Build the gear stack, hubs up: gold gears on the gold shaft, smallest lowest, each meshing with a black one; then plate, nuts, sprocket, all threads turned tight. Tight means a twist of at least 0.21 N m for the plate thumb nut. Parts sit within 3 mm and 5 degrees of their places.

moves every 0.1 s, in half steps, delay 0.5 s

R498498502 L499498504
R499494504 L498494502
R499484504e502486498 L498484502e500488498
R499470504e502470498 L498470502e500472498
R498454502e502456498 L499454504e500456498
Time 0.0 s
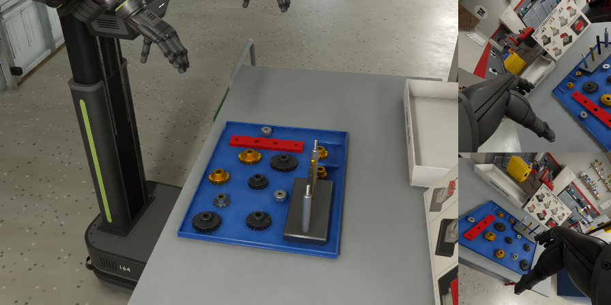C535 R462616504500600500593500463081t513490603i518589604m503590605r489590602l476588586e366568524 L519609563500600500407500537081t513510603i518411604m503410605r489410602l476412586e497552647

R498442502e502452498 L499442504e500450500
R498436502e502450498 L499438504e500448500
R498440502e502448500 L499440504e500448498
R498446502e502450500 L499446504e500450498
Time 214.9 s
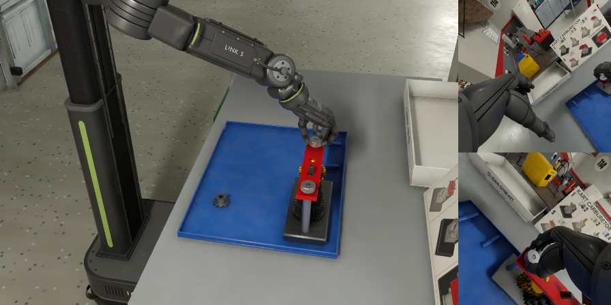C535 R543660489499600500599502488020t511523604i521555605m506556605r492535548l482534544e456578481 L532575552500600500402500522081t513510603i518411604m503410605r489410602l476412586e497518633

R496498499500524500500
Rt511520493
Rm500491496
hold
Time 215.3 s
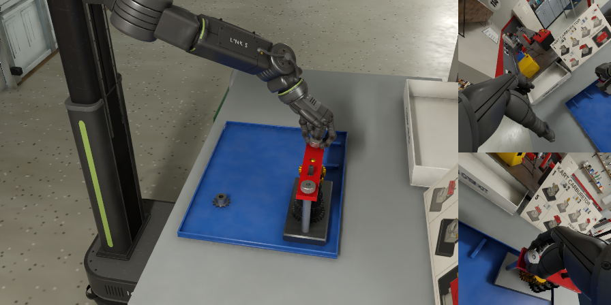C535 R543660489500600500588501453020t509523604i521555605m505556605r492536547l482535543e457579482 L532575552500600500402500522081t513510603i518411604m503410605r489410602l476412586e497518632

Rt511520493
R499498504500502500500
R499498504498512500500t509522492i498487495
R496498503498520500500
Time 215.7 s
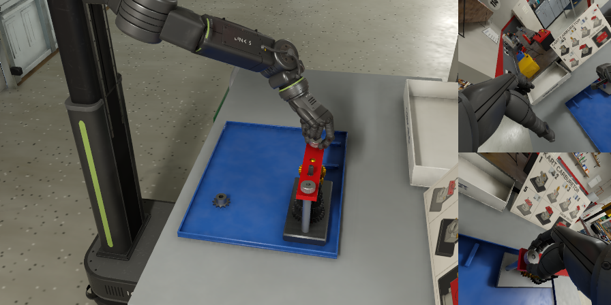C535 R543660489500600500579500439020t508523604i521555605m505556605r492536547l482535543e459581483 L532575552500600500402500522081t513510603i518411604m503410605r489410602l476412586e497518632

R496498501500524502500
R496496501500522500500t510523491i497486495e518498509
R496496501500514500500t510524491i497485495
hold
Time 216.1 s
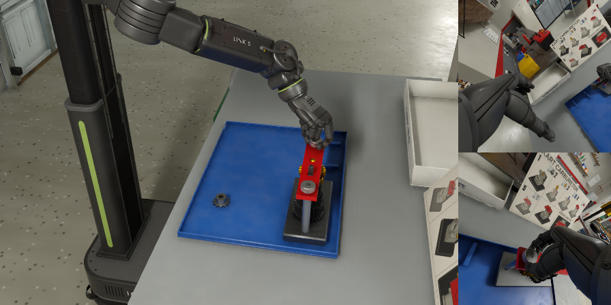C535 R542660488500600500578500438019t511523604i520556605m505553604r492536547l482535543e459581483 L532575552500600500403500522081t513510603i518411604m503410605r489410602l476412586e497518632

Rt511524491
Rt511523491
hold
Rt509517495i497488497m500496499
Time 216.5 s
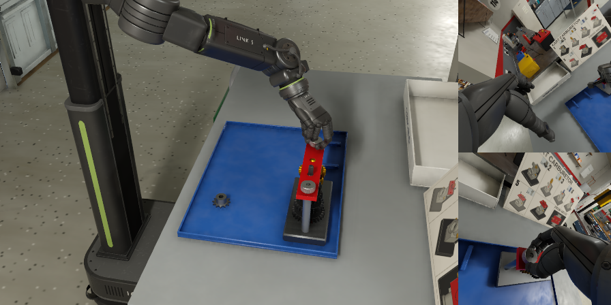C535 R542660488500600500570501429018t511524604i521556605m505553603r492536547l482535543e460581484 L532575552500600500402500522081t513510603i518411604m503410605r489410602l476412586e497518633

Rt503506499i499496499m500499500
Rt500499500i500501500m500501500
R498498502t500499500i500501500m500501500
Rt501499500i500502500m500502500
Rt501498500i500502500m500503500
Rt501494500i500505500m500506500r500499501l500500501
Rt502491500i499506500m500508501r500500503l500499503
Rt502494500m500507501r500499503
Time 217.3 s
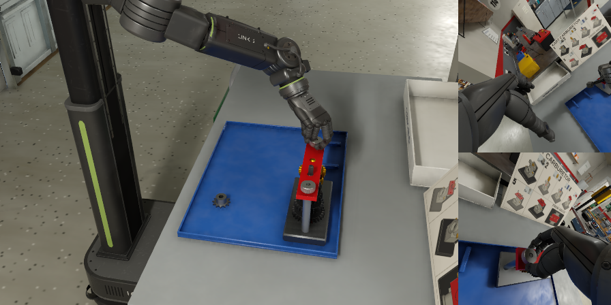C535 R542659488500600500568500427021t510522604i522558605m505553604r492536547l482535543e461580484 L532575552500600500402500522081t513510603i518411604m503410605r489410602l476412586e497518633

Ri499502500r500499506l501499504
Ri499500500m500502500l500500503
Ri499500500r500499504
Rm500501500l500500501
Rl501499502
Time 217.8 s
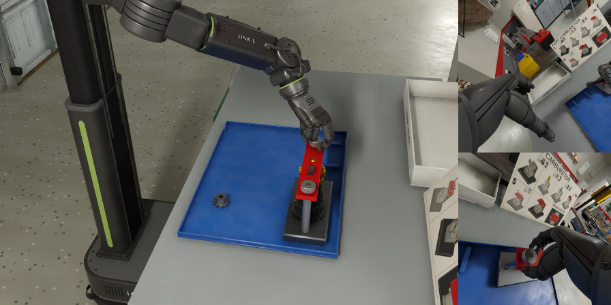C535 R542660488500600500568500427034t511515604i521564605m506561605r492536549l482534545e461580485 L532575552500600500402500522081t513510603i518411604m503410605r489410602l476412586e497518633

Rr500500501
hold
hold
R499498504500490500500
R499498504500476500500
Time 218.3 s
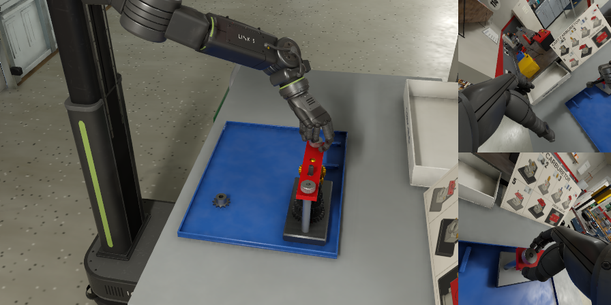C535 R542660488500600500568500427038t512514604i520565605m506564605r492534555l482533549e461580485 L532575552500600500402500522081t513510603i518411604m503410605r489410602l476412586e497518633

R499496506500460500500
R499496506500446500500
R501496508500436500500
R501498508500432498500
R501498508500434498500e495486495
R499498508500440498500e500480498
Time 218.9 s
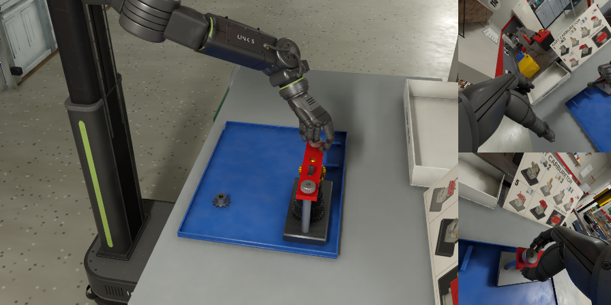C535 R542660488499600500572501431038t512514604i520565605m506564605r492534556l482533550e460580484 L532575552500600500402500522081t513510603i518411604m503410605r489410602l476412586e497518633

R501494506502452498500
R499494504502466500500
R499496504500482500500
R498498502500492500500
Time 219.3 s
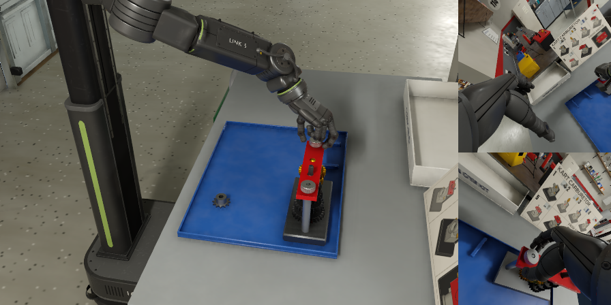C535 R542659489499600500593501462038t512514604i520565605m506564605r492534556l482533550e456579482 L532575552500600500402500522081t513510603i518411604m503410605r489410602l476412586e497518633

hold
hold
R497498505
Rt500502500i500497500m500498500
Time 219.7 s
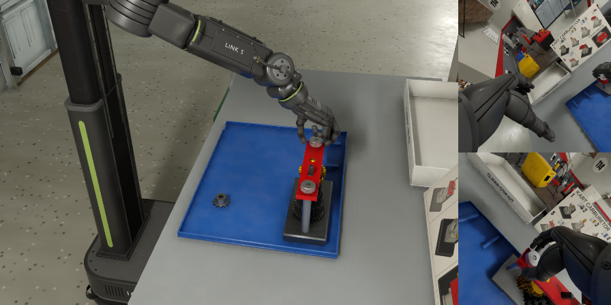C535 R543659490500600500600500494038t512514604i520565605m506564605r492534556l482533550e456576481 L532575552500600500402500522081t513510603i518411604m503410605r489410602l476412586e497518633

Rt500508500i500491500m500492500
Rt500512500i500488500m500489500
Rt500503500i500499499m500497500
Rt501507499i499497499m500498499r500500499l500500499
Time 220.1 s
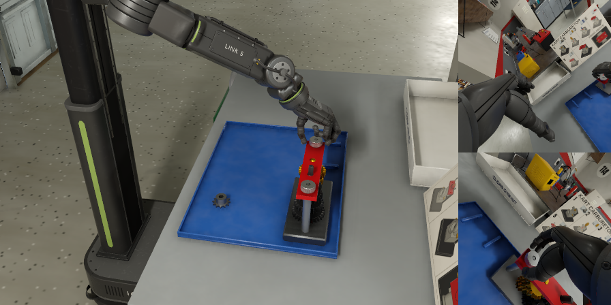C535 R543659490500600500600500497038t512514604i520565605m506564605r492534556l482533550e456576481 L532575552500600500402500522081t513510603i518411604m503410605r489410602l476412586e497518633

Rt502518494i499493497m499492496r500500497l500500498
Rt503529489i498486496m499486494
Rt501520493i499492498m499490496l501500498
Ri499491498m500489497r500500498l501500498
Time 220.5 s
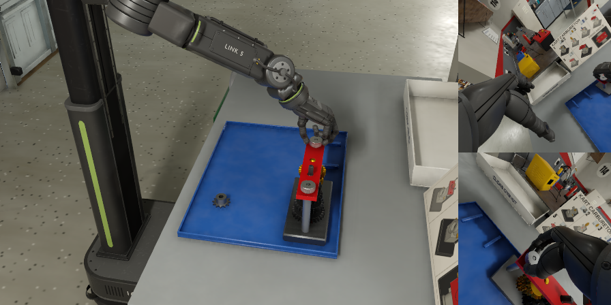C535 R543659490500600500600500497023t513521604i520555606m506558605r492534556l482533550e456576481 L532575552500600500402500522081t513510603i518411604m503410605r489410602l476412586e497518633

Rr500500498
Rm500489496r500500498l500500498
Rr500500498l500500498
hold
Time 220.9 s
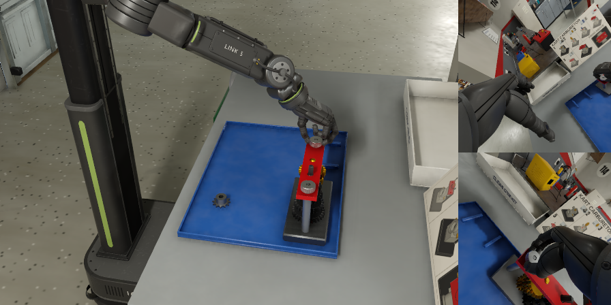C535 R543659490500600500600500497019t514524604i519554604m505557604r492534553l483533548e456576481 L532575552500600500402500522081t513510603i518411604m503410605r489410602l476412586e497518633

Rt500518494i499493497m500490496r500500498l500501498
R498498502500504500500
R497498505498520500500
R497498505498536500500t499518494i499493498r499501499l500501499
R498498502500550498500
R498498500500554498500t502522492i498491497m500487495
R498498498500554498500t504519494i498493498m499488496r500501499
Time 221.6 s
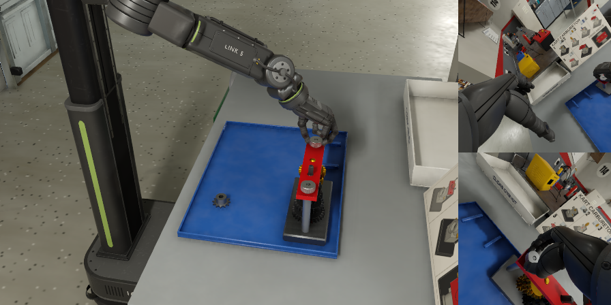C535 R543659490500600500600500497019t514523604i520553604m505557605r492534549l482534544e456576481 L532575552500600500402500522081t513510603i518411604m503410605r489410602l476412586e497518633

R497498496500550500500t506520493i498492498m499487495
R497498496498542500500t508523491i498491497m498485494r500501499
R495498495498534500500t509526490i498491497m499484494r500501499
Rt511526489m498483493
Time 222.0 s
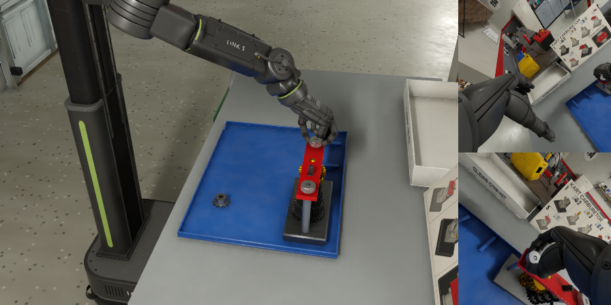C535 R543659490500600500597500474019t510524603i520553604m506558605r491534548l482535543e456577481 L532575552500600500402500522081t513510603i518411604m503410605r489410602l476412586e497518633

R493498493500510500500t511526490
Rt512525490m498484493
Rt512524491
Rt512523491i499493497m499485494
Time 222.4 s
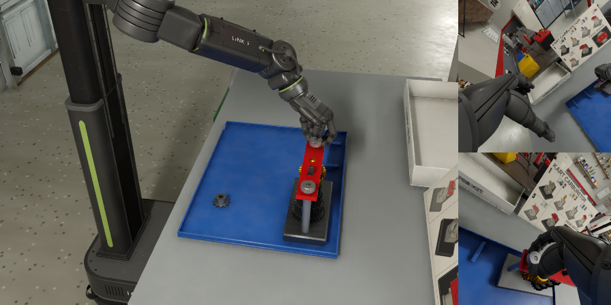C535 R543659491500600500585500448018t507524603i520551604m506558605r492535547l482535543e458580483 L532575553500600500402500522081t513510603i518411604m503410605r489410602l476412586e497518632

Rt509517495i499495498m499488496
Rt503506499i499498500m500496499
Rt499500500i499500500m500501500
Rt499499500i499501500
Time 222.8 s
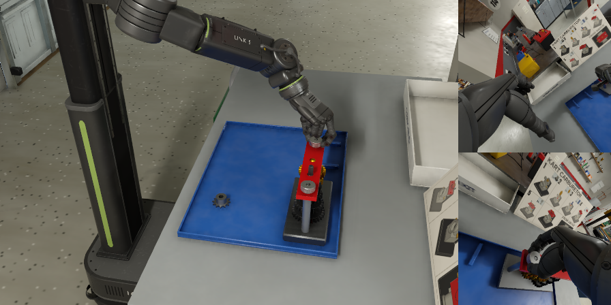C535 R543659491501600500582499443018t508524603i520551604m505558605r492536547l482535543e459580483 L532575553500600500402500522081t513510603i518411604m503410605r489410602l476412586e497518632

Rt500499500i499501500m499502500
Rt499498499i499500499
Rt500494500i499504500m500505500r500499501l500500501
Rt502492501i499508500m500506500l500498502
Rt504494501i499509500m500503500r500499505l500498504
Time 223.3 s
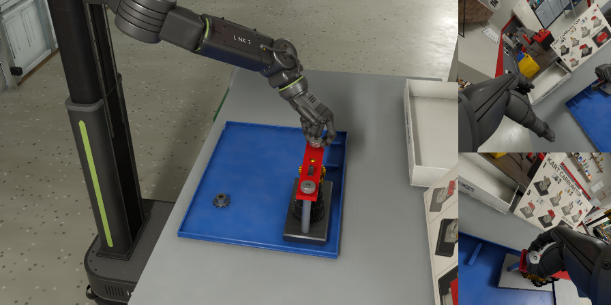C535 R543659490501600500582499443021t508523604i521553605m506560606r492536547l482535543e458580483 L532575552500600500402500522081t513510603i518411604m503410605r489410602l476412586e497518632

Ri500506500r500499504l500499503
Ri500501500m500499500
Rt501500500r500498503l500500501
Rt501500500r500499503l500500501
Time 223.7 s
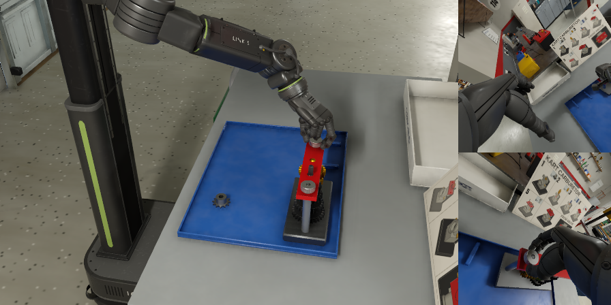C535 R543659489500600500582499442027t508520603i520558605m505562606r492536547l482535543e458580483 L532575552500600500403500522081t513510603i518411604m503410605r489410602l476412586e497518632

Rr500500502
Rr500500501l501500501
Rr500500501l501500501
R496494503r500500501l500500501
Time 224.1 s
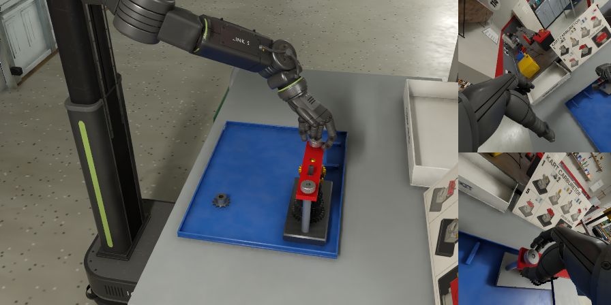C535 R542659489500600500582500442038t511514604i520565605m505565605r492534552l482533547e458580483 L532575552500600500403500522081t513510603i518411604m503410605r489410602l476412586e497518632

R490478504l500500502e497484496
R478462503500498500500r500501501
R446468502500494500500
R411490502500488500500
R384514496500484500500
R375532491500480502500
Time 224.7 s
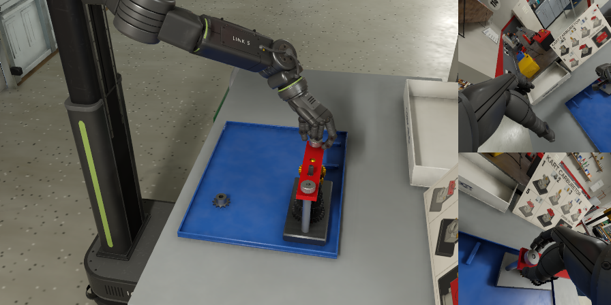C535 R542659489500600500582500442038t512514604i520564605m505565605r492533555l482533548e458580483 L532575552500600500402500522081t513510603i518411604m503410605r489410602l476412586e497518633

R375546487500476502500
R378556485500474502500
R383562480502474502500
R389566477502474502500
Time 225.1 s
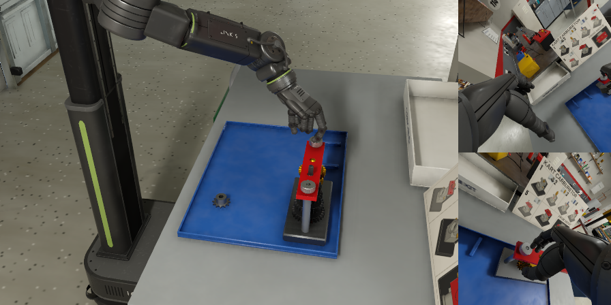C535 R534655490501600499584499445038t512514604i520564605m505565605r492534556l482533550e450577479 L532575552500600500402500522081t513510603i518411604m503410605r489410602l476412586e497518633

R395570478500474500500
R408570480500476500500
R435564486500484500500
R463554494500492502500
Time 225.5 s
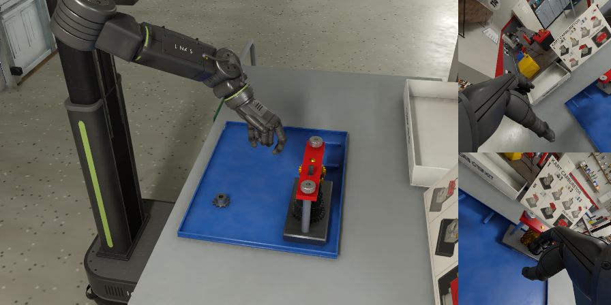C535 R512662487500600499591499458038t512514604i520564605m505565605r492534556l482533550e431578474 L532575552500600500402500522081t513510603i518411604m503410605r489410602l476412586e498518633

R484534500
hold
R498502502500500500500
hold
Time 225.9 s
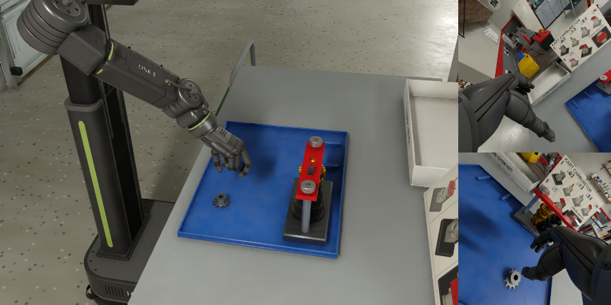C535 R493675483500600499596499473038t512514604i520564605m505565605r492534556l482533550e419579473 L532575552500600500402500522081t513510603i518411604m503410605r489410602l476412586e498518633

hold
R498512500m500499500
R500524500500498498500t501505499i500498500m500497499r500500499
R500530500t500501500i500499500m500499500r499500500e525516502
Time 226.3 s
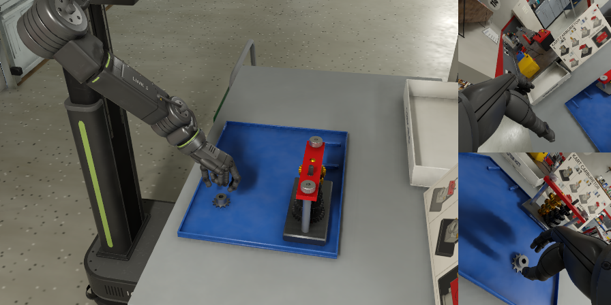C535 R489682481500600500597500476038t512514604i520564605m505565605r492534556l482533550e419581473 L532575552500600500402500522081t513510603i518411604m503410605r489410602l476412586e498518633

R500528500t500504500i500498500m500498500r500500499
R500524500t500499500i501500500m500501500r500500501
R498520502t500499500r501500500
R496512503m500501500
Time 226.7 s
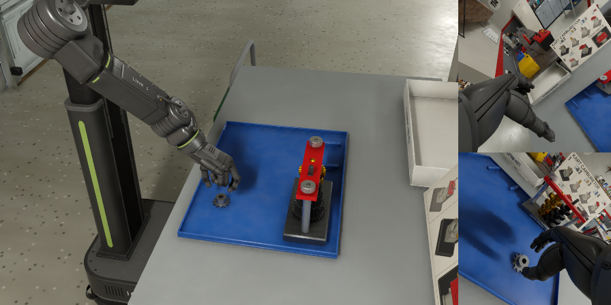C535 R489683481500600500597500476038t512514604i520564605m505565605r492534556l482533550e419582473 L532575552500600500402500522081t513510603i518411604m503410605r489410602l476412586e498518633

hold
Rr499500500
R498500502i499500500
hold
